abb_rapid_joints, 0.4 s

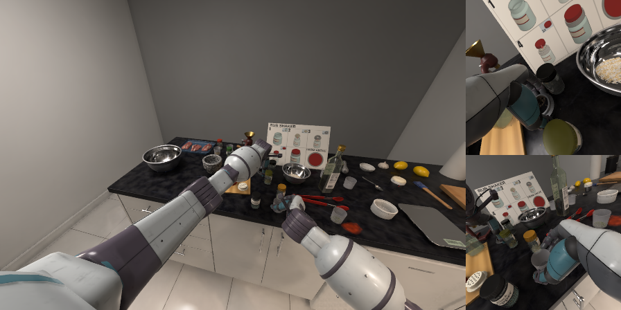R joints 48 31 -60 111 -2 -71 124, 713 10 963, 47 56 -68, 77 -64 0, 63, tips 21 16 154, 30 99 155, 6 99 154. L joints 72 10 -41 43 24 -63 32, 985 145 934, -4 -4 -100, -99 -17 4, 62, tips 20 -15 153, 30 -96 155, 5 -98 155. Torso joints 551. Base. Camera 135 33 1555, 80 31 -51, 37 -93 0
T_ROB_R: MoveAbsJ [48.4,31.1,-60.4,110.9,-1.8,-71.4,123.9], vmax, fine, tool0;
T_ROB_R: g_MoveTo 62.5;
T_ROB_R: Set_thumb [21.4,16.3,153.7];
T_ROB_R: Set_index [29.9,99.3,154.8];
T_ROB_R: Set_middle [5.8,99.2,154.5];
T_ROB_L: MoveAbsJ [72.0,10.1,-41.0,43.2,23.8,-62.7,31.9], vmax, fine, tool0;
T_ROB_L: g_MoveTo 61.7;
T_ROB_L: Set_thumb [20.4,-14.9,153.3];
T_ROB_L: Set_index [30.4,-95.9,154.9];
T_ROB_L: Set_middle [5.3,-98.2,154.8];
Set_torso [551.3];
Set_base [0.0,0.0,0.0];

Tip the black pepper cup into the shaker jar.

T_ROB_R: g_MoveTo 62.9;
T_ROB_R: Set_thumb [21.5,15.4,153.7];
T_ROB_R: Set_index [29.8,99.6,154.8];
T_ROB_R: Set_middle [5.9,98.7,154.4];
T_ROB_L: MoveAbsJ [71.1,10.4,-42.1,45.3,21.7,-63.0,33.4], vmax, fine, tool0;
T_ROB_L: g_MoveTo 47.0;
T_ROB_L: Set_thumb [23.1,-51.6,146.3];
T_ROB_L: Set_index [29.9,-73.9,150.8];
T_ROB_L: Set_middle [5.7,-84.4,151.9];
